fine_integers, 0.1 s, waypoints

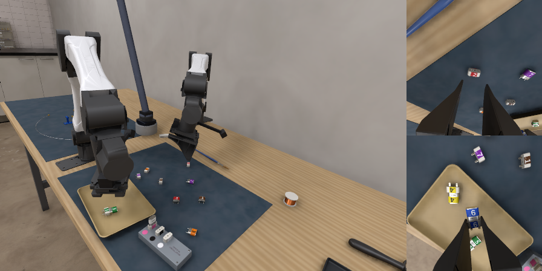R 340 -333 48, -10 12 -99, 70 71 2, 21. L 349 -70 45, -17 -22 -96, 65 -75 6, 36. Camera 813 -586 439, -57 71 -41, 76 65 8
33999,-33303,4821,-11384,-27786,-1166,2123,34864,-6972,4459,27876,10292,-3522,3584

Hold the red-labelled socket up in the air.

33948,-33355,3158,-11409,-27807,-1208,1141,34782,-7122,2736,27711,10511,-3566,3584
